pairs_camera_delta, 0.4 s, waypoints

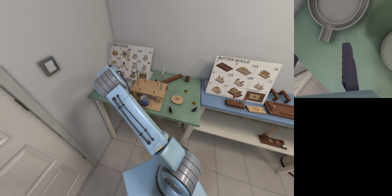R -287 -130 923, -37 13 92, 85 -35 39, 72. Base. Head -23 46. Camera 676, 0 -70 -72

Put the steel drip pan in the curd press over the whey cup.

position x=-85 y=-22 z=+69 rotation rx=+6.5 ry=-8.0 rz=-5.0 | base forward=+0 left=+0 turn_left=+0.0
